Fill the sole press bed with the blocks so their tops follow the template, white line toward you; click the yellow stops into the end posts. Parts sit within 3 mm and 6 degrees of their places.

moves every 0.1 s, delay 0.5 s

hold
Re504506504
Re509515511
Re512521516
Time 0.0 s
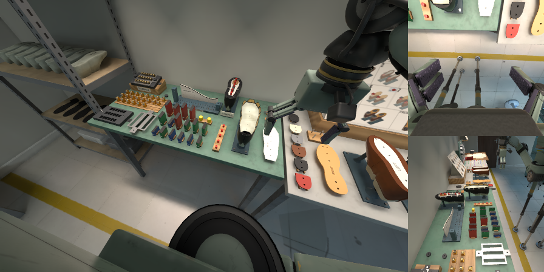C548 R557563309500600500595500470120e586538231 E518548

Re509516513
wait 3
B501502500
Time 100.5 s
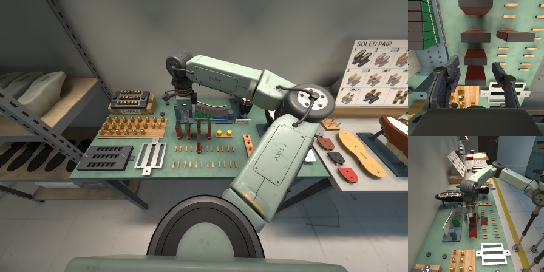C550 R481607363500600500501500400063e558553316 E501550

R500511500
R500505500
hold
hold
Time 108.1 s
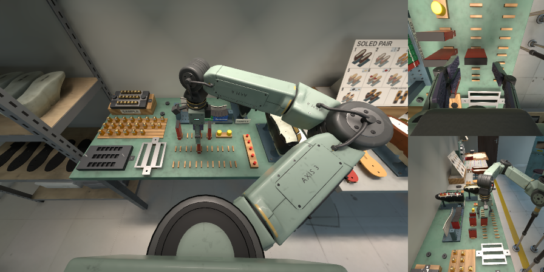C550 R494606343500600500501500400063e573553299 E501550

hold
R500500500
R500500500500500500487
hold
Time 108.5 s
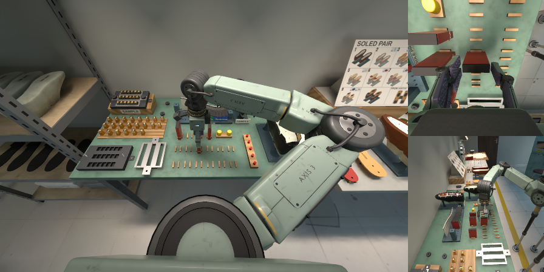C550 R494614343500600500501500400058e573556300 E501550

hold
hold
hold
hold
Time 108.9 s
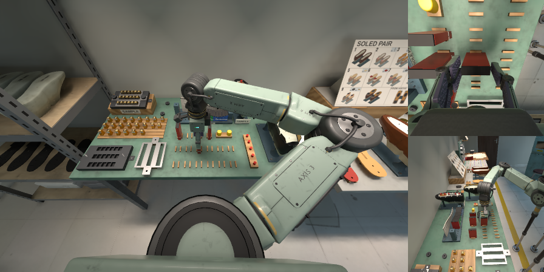C550 R494616343500600500501500400058e574557300 E501550

R500498500
R500489500
R500477500
R501464500
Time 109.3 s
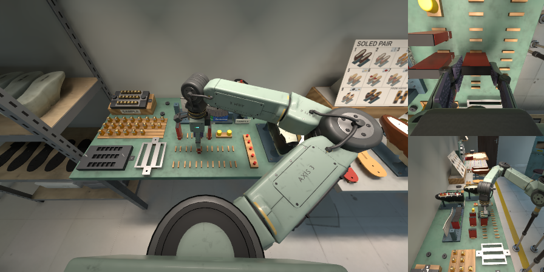C550 R494616343500600500501500400050e574557300 E501550

R500453501
R498450506
R496452513
R493459525
R491467536
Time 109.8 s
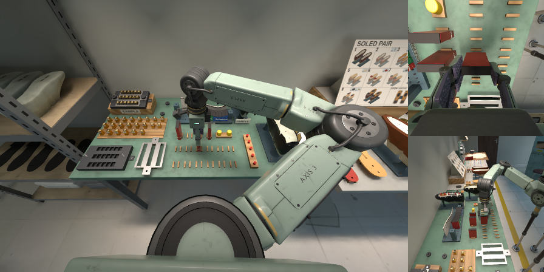C550 R494609343500600500501500400050e573555300 E501550

R489475543
R488481545
R487486547
R487490548
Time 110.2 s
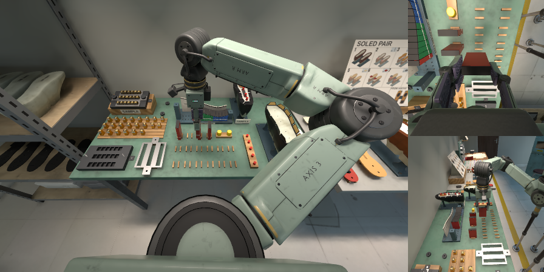C550 R493588347500600500501500400050e570545300 E501550

R487496550
R488503548
R489516544
R491529535
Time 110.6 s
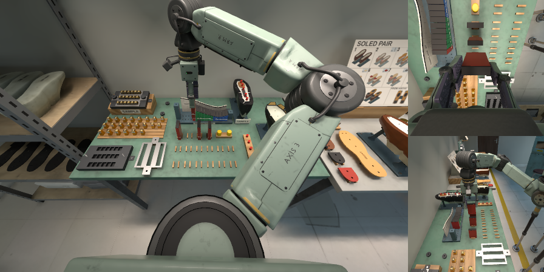C550 R488577366500600499501499400050e558540310 E501550

R495542521
R499549507
R501546501
R500537500
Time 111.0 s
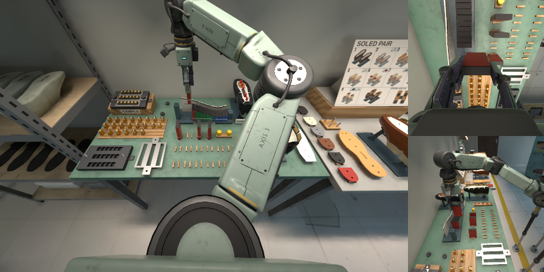C550 R482576387500600499501499400050e542540322 E501550

R500526500
R500516500
R500507499
hold
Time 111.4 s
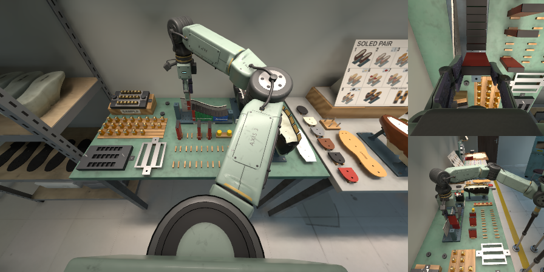C550 R480595394500600500501500400050e539548327 E501550

hold
hold
hold
R502502501
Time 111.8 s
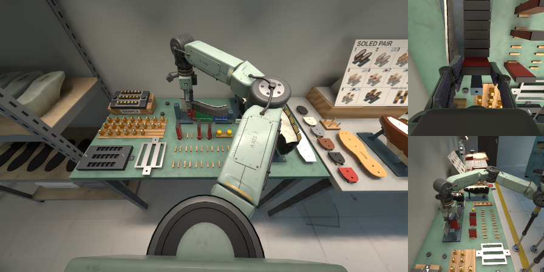C550 R480605394500600500501500400050e541554328 E501550

R503505501
R503507500
R502506499
R501506499
R501506499
R500506500
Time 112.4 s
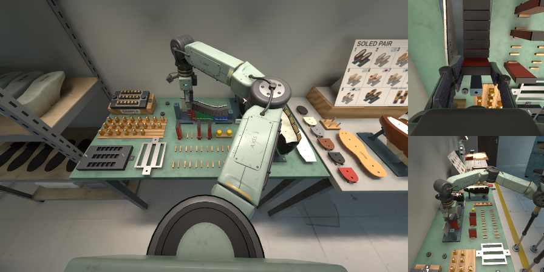C550 R480605394500600500501500400050e541555328 E501550

R500505500
R500505500
R500504500
R500502500
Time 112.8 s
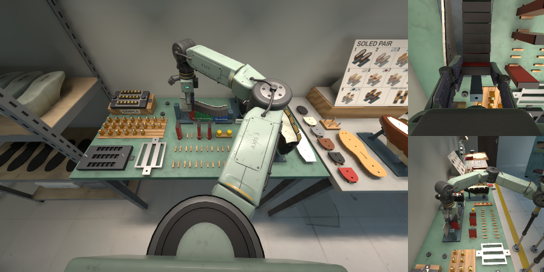C550 R481608394500600500501500400050e542556328 E501550

hold
hold
R500500500500500500513
hold
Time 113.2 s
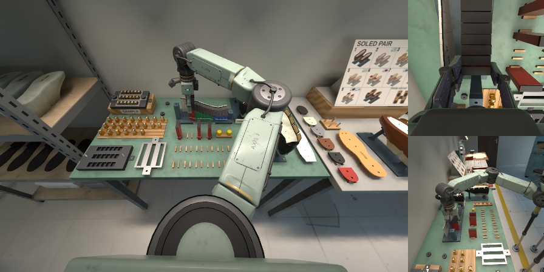C550 R482611394500600500501500400050e543557328 E501550

hold
hold
hold
hold
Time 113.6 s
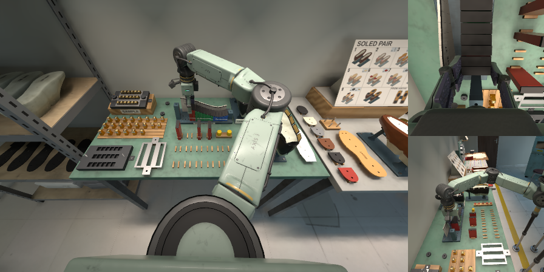C550 R482612394500600500501500400050e543558328 E501550

R500495500
R500485500
R500472500
R500460499
R507464491
